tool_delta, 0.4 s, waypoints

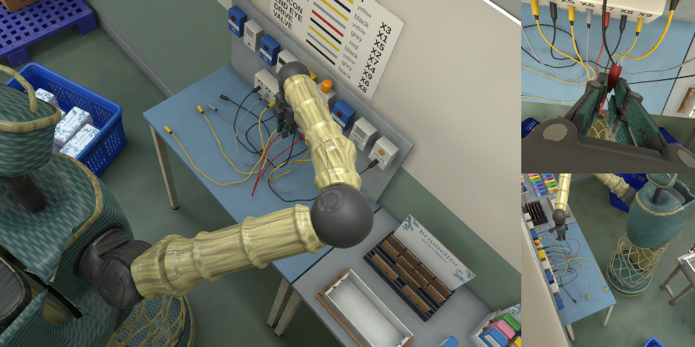R 149 1124 795, 3 100 1, 52 -1 -85, 13. Base. Camera 2272, 5 87 49, 100 -6 0

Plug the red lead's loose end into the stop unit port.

R548403515502501482487 B500500500
